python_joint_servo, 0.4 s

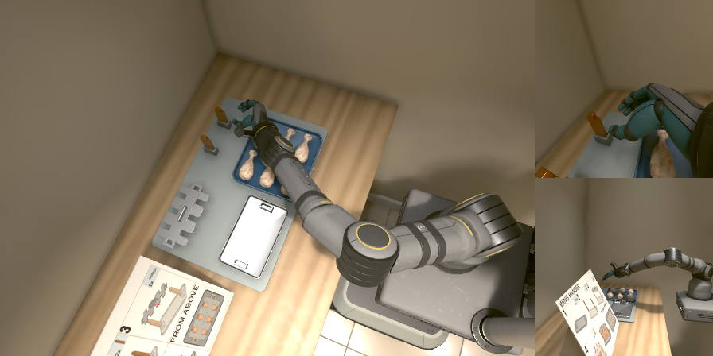R joints -44 67 -65 96 31 3 105, 650 -132 107, 82 -2 -57, -3 -100 0, 29, tips 12 19 104, 18 60 106, 3 61 105. Torso joints 576. Base. Camera 329 283 964, 20 -30 -93, -93 -37 -8
arm.servo_j([-0.765, 1.177, -1.141, 1.678, 0.541, 0.047, 1.829])
arm.gripper.move(0.029)
arm.move_thumb(0.012, 0.019, 0.104)
arm.move_index(0.018, 0.060, 0.106)
arm.move_middle(0.003, 0.061, 0.105)
torso.move(0.576)
base.move(0.000, 0.000, 0.000)

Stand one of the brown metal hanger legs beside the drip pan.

arm.servo_j([-0.708, 1.274, -1.134, 1.554, 0.573, 0.086, 1.864])
arm.move_thumb(0.012, 0.018, 0.104)
arm.move_middle(0.004, 0.060, 0.105)
